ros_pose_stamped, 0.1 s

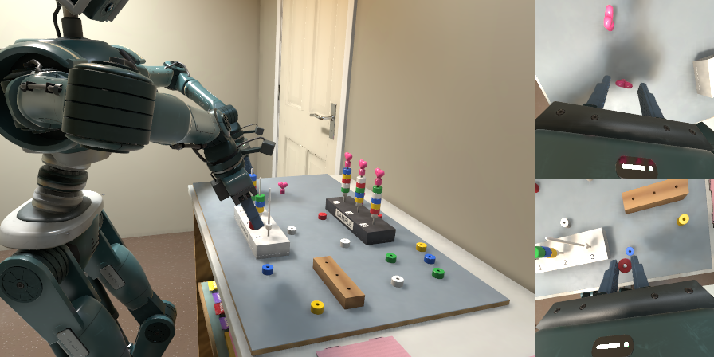R 409 -179 134, 41 10 -91, 22 -98 0, 23. L 413 288 70, 35 -11 -93, -31 -95 0, 49. Base. Camera 367 -906 460, 8 95 -31, 100 -8 2
right_pose: {position: {x: 0.4086, y: -0.1787, z: 0.1342}, orientation: {x: -0.970, y: -0.107, z: -0.215, w: 0.025}}
right_gripper: {position: 0.0225}
left_pose: {position: {x: 0.4128, y: 0.2879, z: 0.0704}, orientation: {x: 0.971, y: -0.154, z: 0.183, w: 0.028}}
left_gripper: {position: 0.0488}
base: {forward: 0.0000, left: 0.0000, turn_left: 0.000}

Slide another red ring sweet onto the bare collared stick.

right_pose: {position: {x: 0.4181, y: -0.1367, z: 0.1632}, orientation: {x: -0.970, y: -0.107, z: -0.215, w: 0.026}}
right_gripper: {position: 0.0200}
left_pose: {position: {x: 0.4129, y: 0.2880, z: 0.0704}, orientation: {x: 0.971, y: -0.154, z: 0.183, w: 0.028}}
base: {forward: 0.0000, left: -0.0001, turn_left: 0.000}
